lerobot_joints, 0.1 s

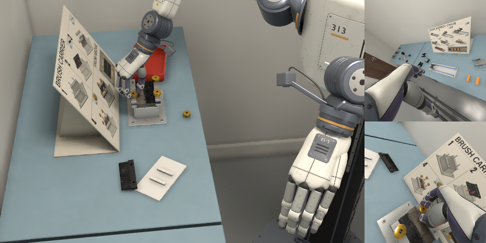R joints 55 124 -109 116 10 -8 90, 211 -604 957, 0 0 -100, 91 -42 0, 18, tips 15 30 124, 24 62 126, 6 62 125, -10 41 57, -22 41 52. L joints 94 23 -66 87 59 -97 56, 629 68 1285, 0 0 -100, -100 0 0, 96, tips 15 12 123, 21 -106 124, 4 -106 125, -13 -107 122, -28 -104 102. Torso joints 808. Camera 1237 217 1998, -63 -40 -66, -52 85 -1
{"right_j1.pos": 54.5, "right_j2.pos": 124.4, "right_j3.pos": -109.1, "right_j4.pos": 115.9, "right_j5.pos": 9.5, "right_j6.pos": -8.5, "right_j7.pos": 89.8, "right_grip.pos": 18, "right_thumb_x.pos": 14.7, "right_thumb_y.pos": 29.6, "right_thumb_z.pos": 123.9, "right_index_x.pos": 23.5, "right_index_y.pos": 62.1, "right_index_z.pos": 125.8, "right_middle_x.pos": 5.7, "right_middle_y.pos": 62.5, "right_middle_z.pos": 124.8, "right_ring_x.pos": -9.9, "right_ring_y.pos": 40.9, "right_ring_z.pos": 57.0, "right_little_x.pos": -21.7, "right_little_y.pos": 41.1, "right_little_z.pos": 51.7, "left_j1.pos": 94.5, "left_j2.pos": 22.5, "left_j3.pos": -66.4, "left_j4.pos": 87.0, "left_j5.pos": 59.5, "left_j6.pos": -97.1, "left_j7.pos": 56.3, "left_grip.pos": 100, "left_thumb_x.pos": 15.1, "left_thumb_y.pos": 12.0, "left_thumb_z.pos": 123.1, "left_index_x.pos": 21.1, "left_index_y.pos": -105.7, "left_index_z.pos": 124.2, "left_middle_x.pos": 4.0, "left_middle_y.pos": -106.2, "left_middle_z.pos": 125.3, "left_ring_x.pos": -12.5, "left_ring_y.pos": -106.9, "left_ring_z.pos": 121.5, "left_little_x.pos": -28.1, "left_little_y.pos": -104.4, "left_little_z.pos": 102.2, "t1.pos": 807.9}

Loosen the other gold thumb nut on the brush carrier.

{"right_j1.pos": 51.3, "right_j2.pos": 122.0, "right_j3.pos": -107.0, "right_j4.pos": 105.8, "right_j5.pos": -0.1, "right_j6.pos": 16.9, "right_j7.pos": 78.7, "right_grip.pos": 3, "right_thumb_x.pos": 15.8, "right_thumb_y.pos": 42.7, "right_thumb_z.pos": 120.3, "right_index_x.pos": 22.5, "right_index_y.pos": 53.8, "right_index_z.pos": 122.8, "right_middle_x.pos": 5.7, "right_middle_y.pos": 57.4, "right_middle_z.pos": 122.5, "right_ring_x.pos": -10.0, "right_ring_y.pos": 41.1, "right_ring_z.pos": 56.9, "right_little_x.pos": -21.5, "right_little_y.pos": 41.5, "right_little_z.pos": 51.2, "left_j1.pos": 94.5, "left_j2.pos": 22.6, "left_j3.pos": -66.3, "left_j4.pos": 87.0, "left_j5.pos": 59.5, "left_j6.pos": -97.1, "left_j7.pos": 56.3, "left_grip.pos": 100, "left_thumb_x.pos": 15.1, "left_thumb_y.pos": 12.0, "left_thumb_z.pos": 123.1, "left_index_x.pos": 21.1, "left_index_y.pos": -105.7, "left_index_z.pos": 124.2, "left_middle_x.pos": 4.0, "left_middle_y.pos": -106.2, "left_middle_z.pos": 125.3, "left_ring_x.pos": -12.5, "left_ring_y.pos": -106.9, "left_ring_z.pos": 121.5, "left_little_x.pos": -28.1, "left_little_y.pos": -104.4, "left_little_z.pos": 102.2, "t1.pos": 807.9}
